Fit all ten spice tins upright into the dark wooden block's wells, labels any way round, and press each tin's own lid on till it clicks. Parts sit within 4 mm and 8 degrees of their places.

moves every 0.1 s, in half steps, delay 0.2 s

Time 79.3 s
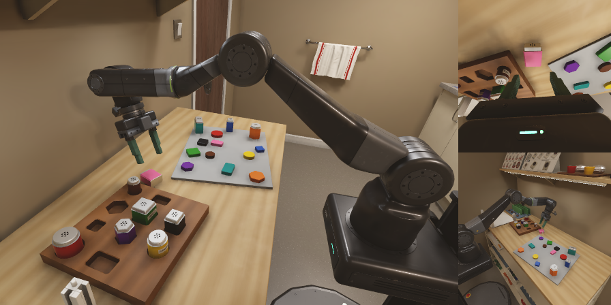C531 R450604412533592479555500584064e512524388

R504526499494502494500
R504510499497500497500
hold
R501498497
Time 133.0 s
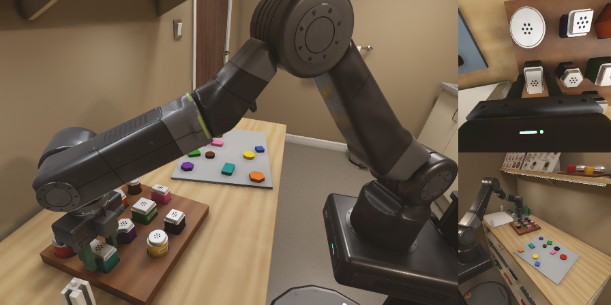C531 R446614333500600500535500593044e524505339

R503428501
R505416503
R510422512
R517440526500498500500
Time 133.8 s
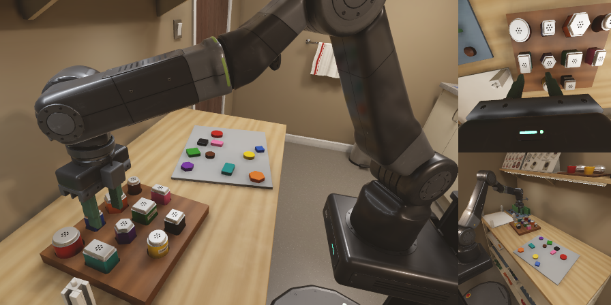C531 R451591341500600500535500594044e534493345

R560512590500498500500
R560514590500496500500
R560516588
R560516588502498499500
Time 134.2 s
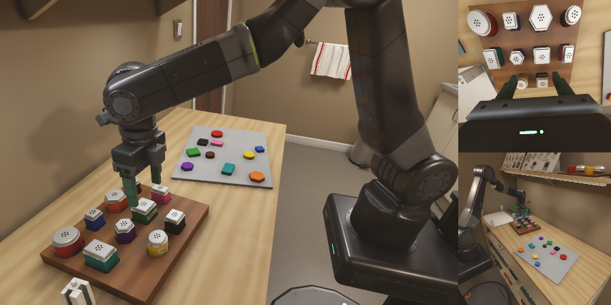C531 R464593361500600500533501595075e542485354

R560516588502498499500
R560516588500498500500
R560516588500498500500
R558514589502498499500
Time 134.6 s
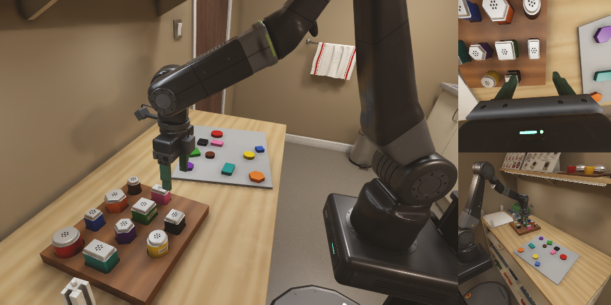C531 R477597380500600500531500595075e547480363

R558514589502496499500
R560516588
R560516588500498500500
R559516586500498500500
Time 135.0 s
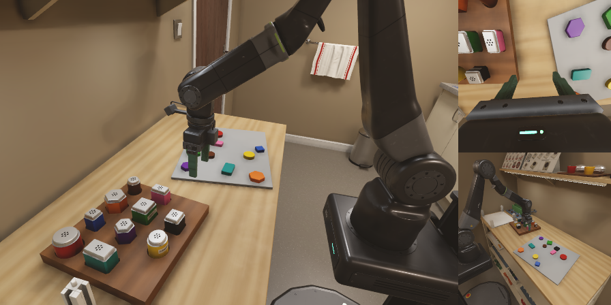C531 R490600400500600500529500596075e551478372

R559520586502498499500
R557524585502498499500
R551528574500498500500
R540532561500498500500
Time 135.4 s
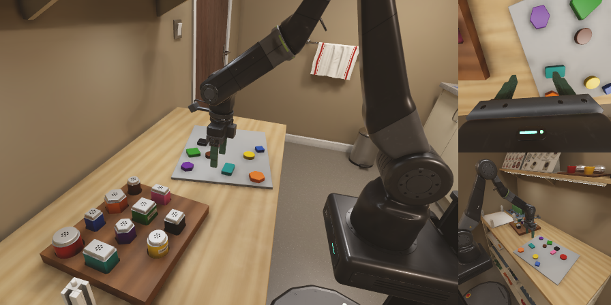C531 R503605419500600500527500596075e554478382

R526532534
R511526513
R504514501
R502504499
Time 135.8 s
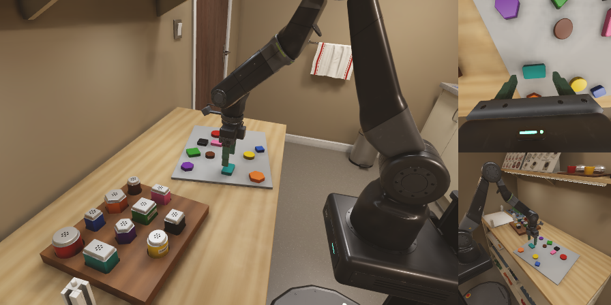C531 R510612430500600499526501597075e553481391

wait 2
R501498497
hold
R501498496
R500498494
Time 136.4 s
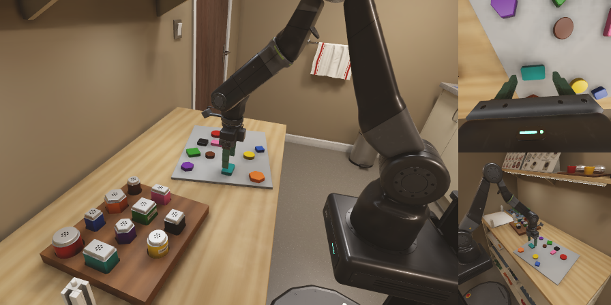C531 R510613431500600500526500597075e552482392

hold
hold
hold
R506518498
R507536496
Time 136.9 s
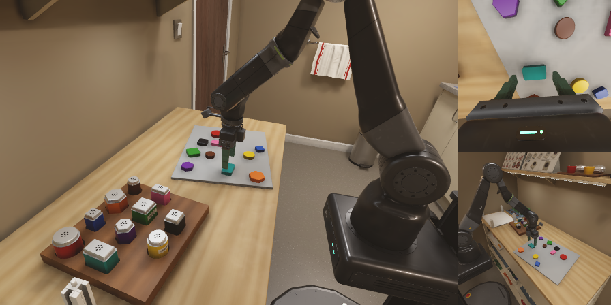C531 R510613430500600500526500597075e552482392

R505538496
R503528497
R504516499
R502504499
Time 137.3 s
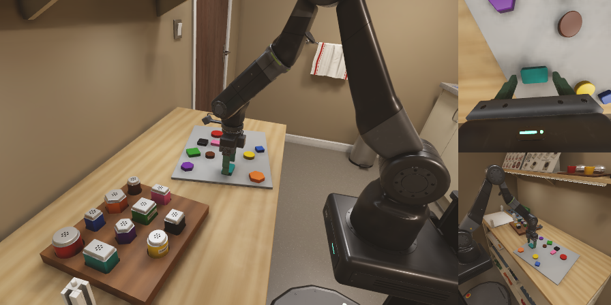C531 R510619430500600500526500597075e548484393

hold
hold
R501498497500498500471
hold
hold
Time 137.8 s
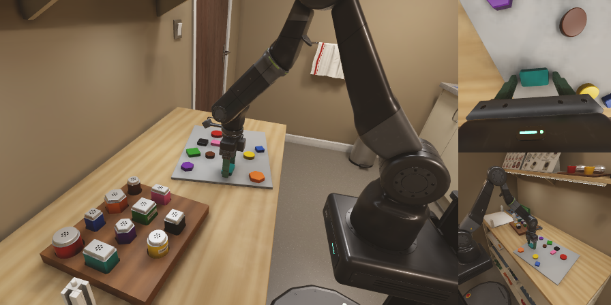C531 R511622430500600500526500597075e547485394

hold
hold
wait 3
R499478496
R494458487502496499500
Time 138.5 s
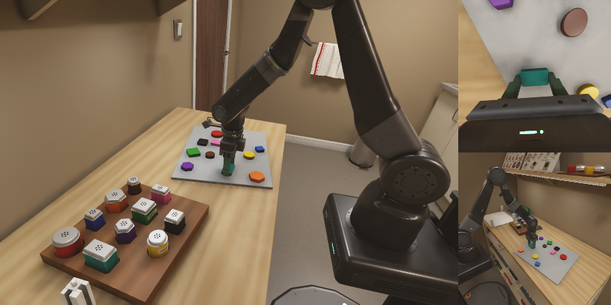C531 R511622430500600499525500597057e547485394

R481444466502486499500
R466440446500476500500
R454450429498470501500
R449464420498466501500
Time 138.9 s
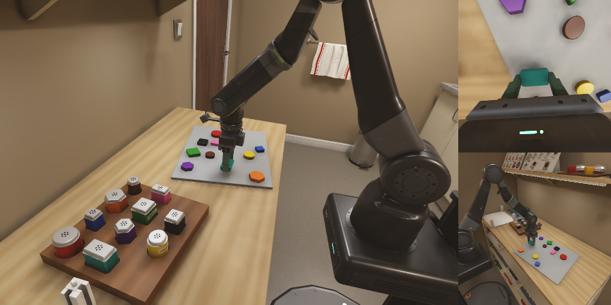C531 R508614426500600500521500598057e551481389

R446476417500464500500
R446480417500464500500
R448484418498464501500
R448484418498464501500
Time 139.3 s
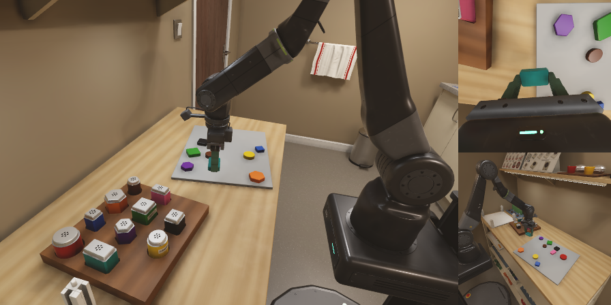C531 R497605409500600500495500600057e552479379

R448484418500464500500
R447482418501464502500
R447482418499464503500
R448482418498464501500
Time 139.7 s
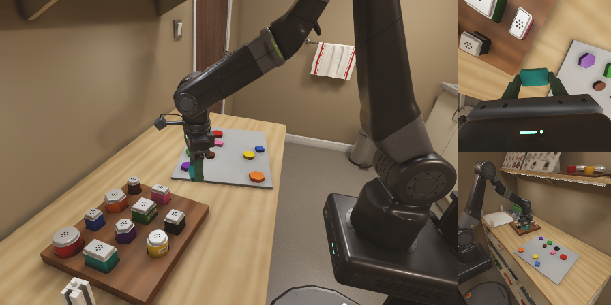C531 R485602391501600500468500595057e548480369

R448484418500464500500
R447484418500464500500
R447484418498464501500
R447482420498464501500
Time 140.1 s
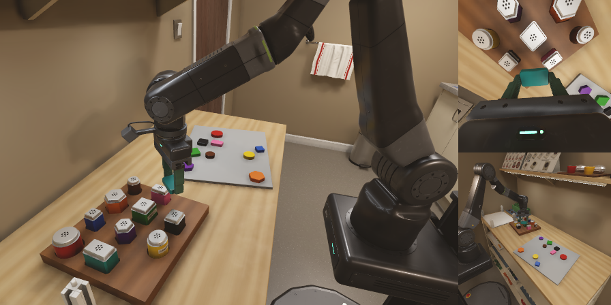C531 R473598373500600501443500582057e544482361

R449482420498464501500
R448484418498464501500
R447488418501464502500
R448492422501466502500
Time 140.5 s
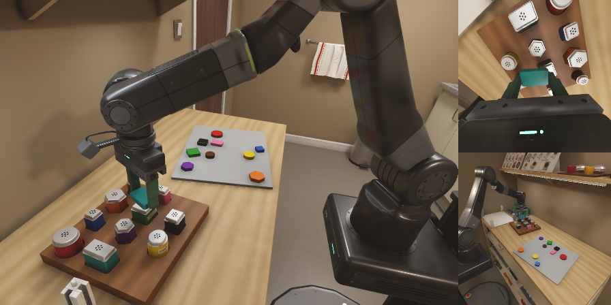C531 R461595355501600500422500563057e539487352

R457502432498470501500
R466510448498476501500
R480518471500486500500
R494520489
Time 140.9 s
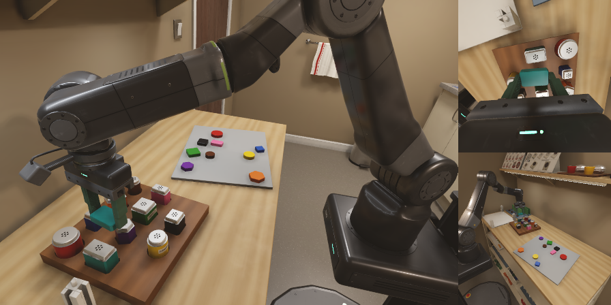C531 R449594337500600500409500541057e532495344

R501512497
R503504501499500503500
hold
hold
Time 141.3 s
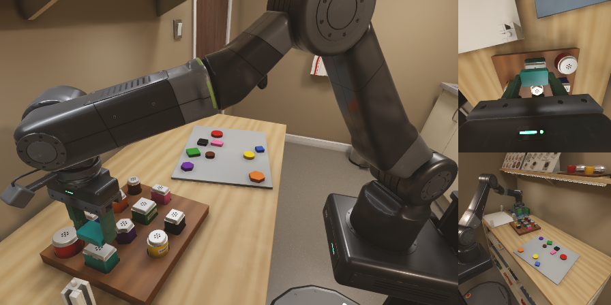C531 R446598333501600500406500535057e529499341

hold
hold
R501498504
R502496506
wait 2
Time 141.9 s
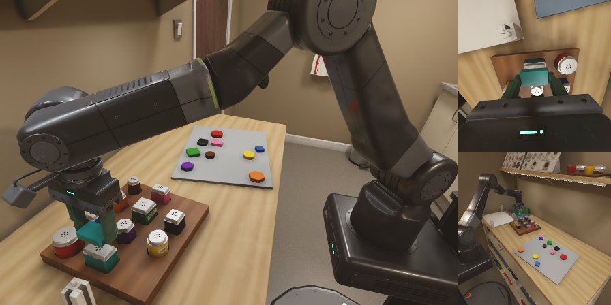C531 R446598333500600500406500535057e530499341

hold
R503518501
R502536499
R500540500
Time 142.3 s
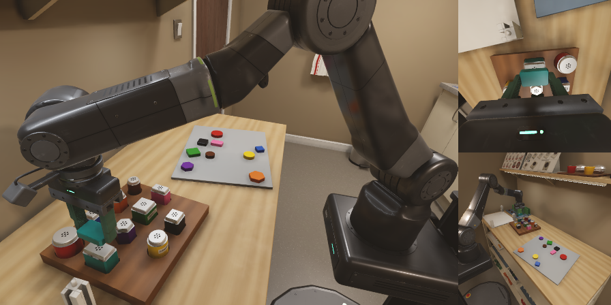C531 R446598334500600500406500535057e530498341

R502536499
R503530501
R503520501
R503508501
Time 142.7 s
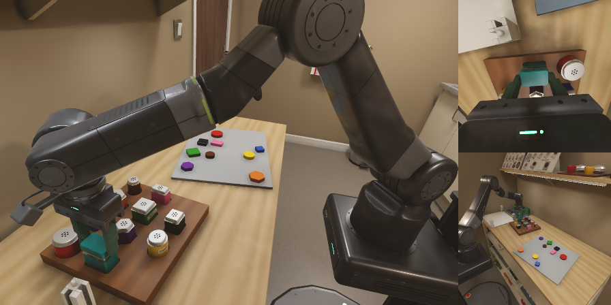C531 R446607333500600500406500535057e527502340

R503504501
hold
hold
R503504501500500500511
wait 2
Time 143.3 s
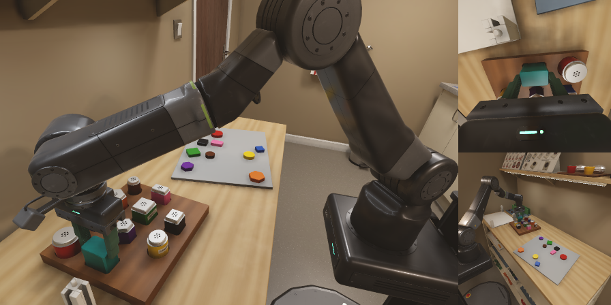C531 R446608333500600500406500535057e526503340

hold
R503490501
R503480501
R503476501
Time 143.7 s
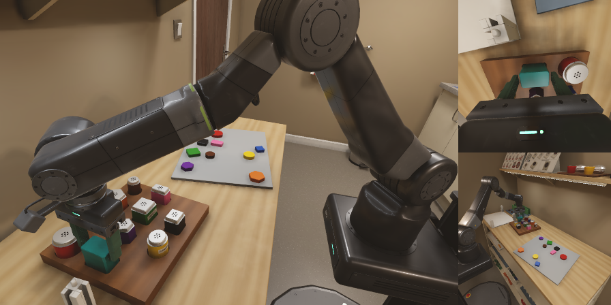C531 R446609333500600500406500535068e526503340

R503478501
R503484501
hold
hold
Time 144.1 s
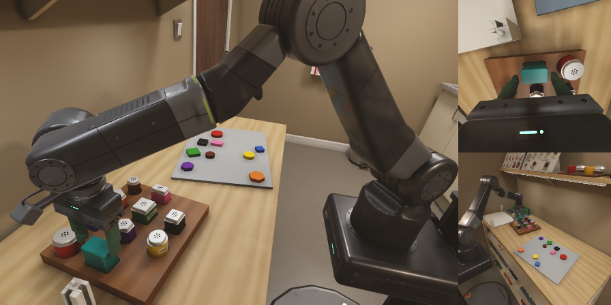C531 R446605333500600500406500535068e527502340

R503498501500500500460
R503498501500500500460
R503498501500500500460
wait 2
R501498502500500500468
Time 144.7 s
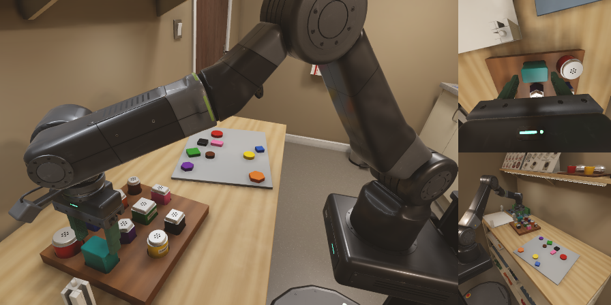C531 R446604333500600500406500535067e527501340

hold
hold
hold
hold
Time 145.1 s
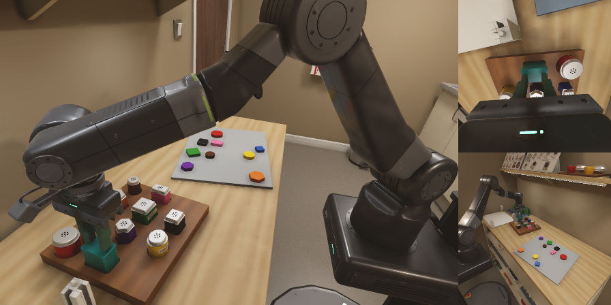C531 R446604333500600500406500535028e527501340

R503498501
R503506501
R503514501
R503518501
R503520501
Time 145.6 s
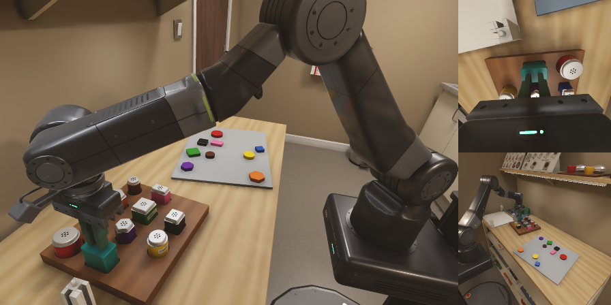C531 R446605333500600500406500535013e527502340

R503528501
R503534501
hold
hold
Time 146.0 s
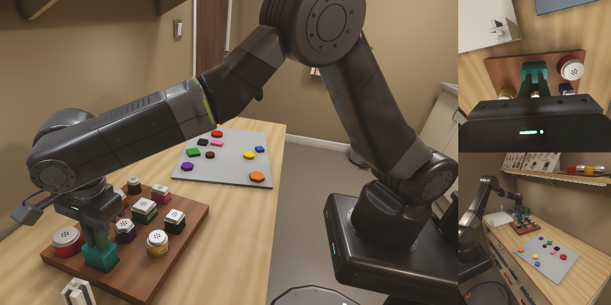C531 R446606333499600500406499535013e526502340

R503516501
R503496503
R507472515499502498500
R512452532500508500500
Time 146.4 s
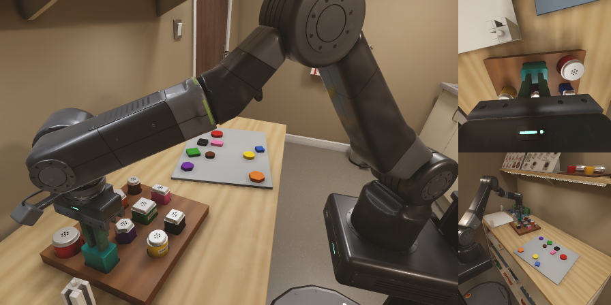C531 R446606333500600500406500535013e526502340

R521456560501516502500
R529474585500522500540
R531490597500524500540
R532500599500524500540
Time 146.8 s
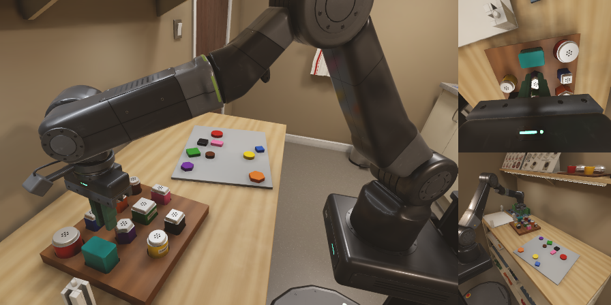C531 R449599343500600500410500543013e530497345

R532504599500524500530
R532508599500526500500
R531508597500526500500
R531508597500526500500
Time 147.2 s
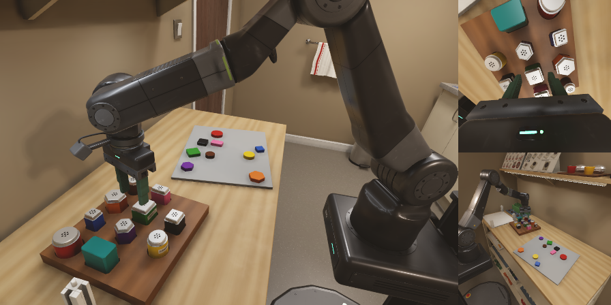C531 R456599367500600500421500561055e534491358

R532508599502526499500
R532508599502524499500
R531508597500524500500
R531508597500526500500
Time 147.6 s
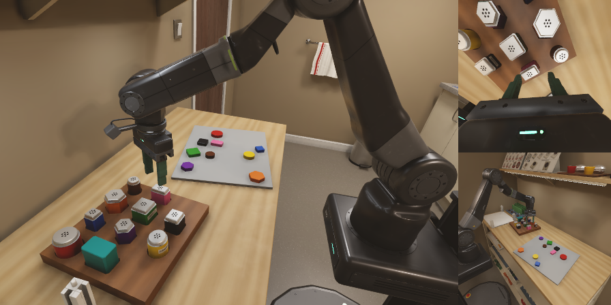C531 R462601386500600500433500574055e535489366

R531508597500526500500
R531510597502524499500
R530516595502524499500
R529520591500524500500
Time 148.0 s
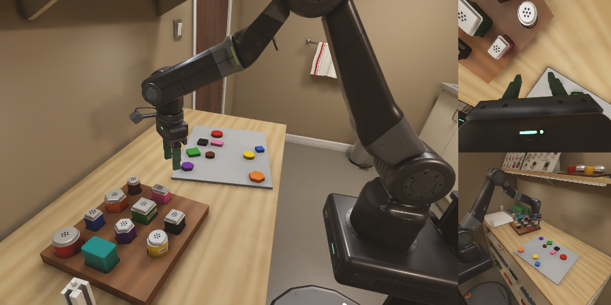C531 R469603408500600499449501586055e537489377

R526526580501522502500
R520532563503516501500
R513532534502510499500
R506528511
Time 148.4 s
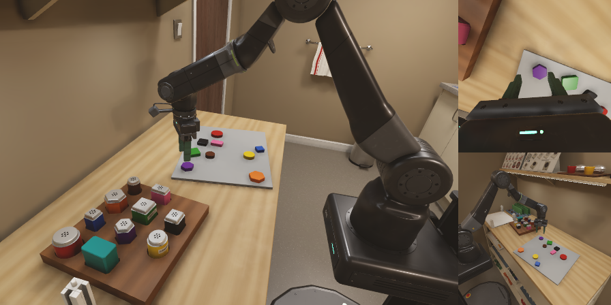C531 R474609427500600500464500593055e537492388

R503516501
hold
hold
hold
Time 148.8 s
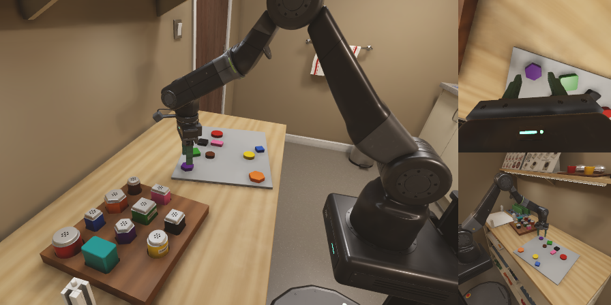C531 R475614431500600500467500594055e534495391

hold
R501498497
R501498496
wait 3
R501518497
R503536497
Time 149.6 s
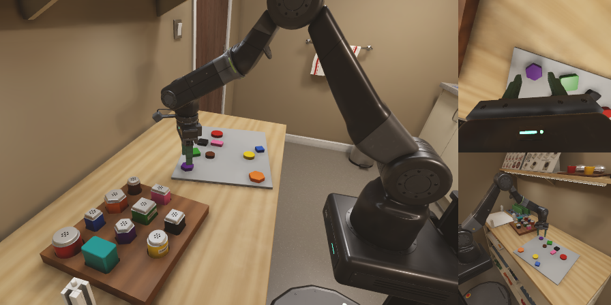C531 R475613430500600500467500594055e534495391

R501538497
R501528497
R502514499
R502504499
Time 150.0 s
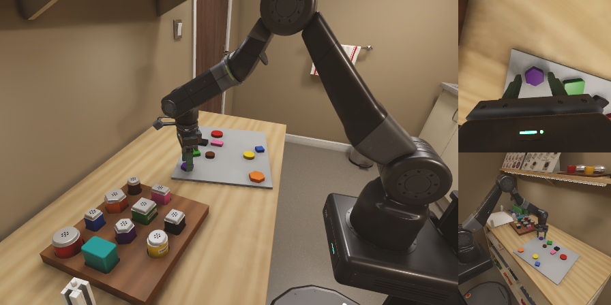C531 R475620430500600500467500594055e532498392

hold
hold
R502498499500500500472
hold
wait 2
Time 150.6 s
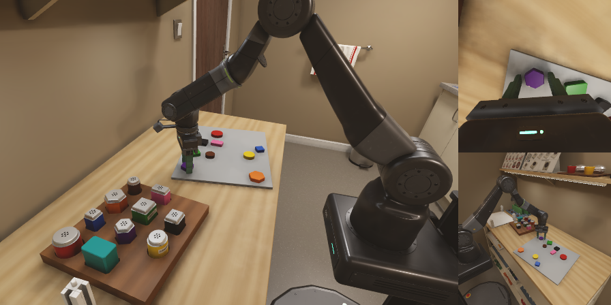C531 R475622430500600500467500594055e531499392

hold
hold
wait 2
R501478496
R498456488
